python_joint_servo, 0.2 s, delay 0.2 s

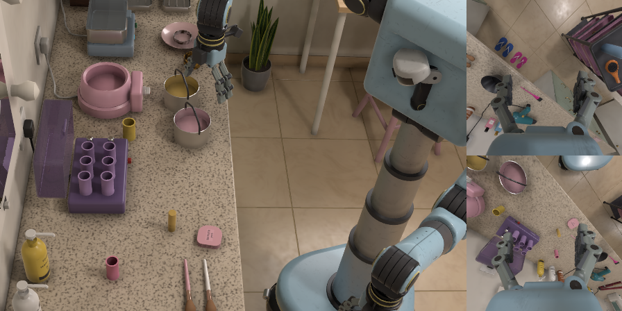R joints -19 119 117 107 -59 28, 371 -437 1153, 2 0 -100, 0 100 0, 104. L joints 53 0 62 0 -115 0, 615 241 1079, 0 0 -100, 0 100 0, 104. Torso joints 584. Camera 1407 429 2338, -56 -40 -73, -66 75 9
right.servo_j([-0.329, 2.079, 2.049, 1.860, -1.022, 0.490])
right.gripper.move(0.104)
left.servo_j([0.930, 0.000, 1.076, 0.000, -2.001, 0.001])
left.gripper.move(0.104)
torso.move(0.584)

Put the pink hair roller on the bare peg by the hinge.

right.servo_j([-0.254, 1.942, 1.986, 1.735, -1.028, 0.459])
left.servo_j([0.928, 0.000, 1.083, 0.000, -2.005, 0.001])
